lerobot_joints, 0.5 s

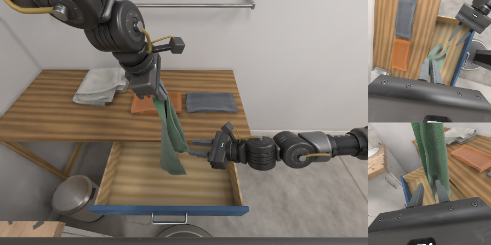R joints 66 45 -106 131 0 -26 62, 408 -34 1017, 32 84 -44, 93 -36 0, 31. L joints 121 21 -98 122 -66 8 104, 471 59 1203, 25 -25 -93, -97 -1 -26, 6. Torso joints 831. Base. Head 0 52. Camera 125 -1 1520, 61 0 -79, 0 -100 0
{"right_j1.pos": 65.7, "right_j2.pos": 45.4, "right_j3.pos": -105.9, "right_j4.pos": 131.4, "right_j5.pos": -0.1, "right_j6.pos": -26.0, "right_j7.pos": 62.3, "right_grip.pos": 28, "left_j1.pos": 120.6, "left_j2.pos": 20.8, "left_j3.pos": -97.7, "left_j4.pos": 121.8, "left_j5.pos": -66.0, "left_j6.pos": 7.8, "left_j7.pos": 104.0, "left_grip.pos": 6, "t1.pos": 831.1, "forward.pos": 0.0, "left.pos": 0.0, "turn_left.pos": 0.0, "pan.pos": 0.0, "tilt.pos": 52.1}

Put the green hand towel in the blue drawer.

{"right_j1.pos": 64.2, "right_j2.pos": 40.9, "right_j3.pos": -105.2, "right_j4.pos": 127.9, "right_j5.pos": 0.3, "right_j6.pos": -27.2, "right_j7.pos": 62.2, "right_grip.pos": 28, "left_j1.pos": 120.6, "left_j2.pos": 20.8, "left_j3.pos": -97.7, "left_j4.pos": 121.9, "left_j5.pos": -66.0, "left_j6.pos": 7.8, "left_j7.pos": 104.0, "left_grip.pos": 4, "t1.pos": 831.1, "forward.pos": 0.2, "left.pos": 0.0, "turn_left.pos": 0.0, "pan.pos": 0.0, "tilt.pos": 52.1}
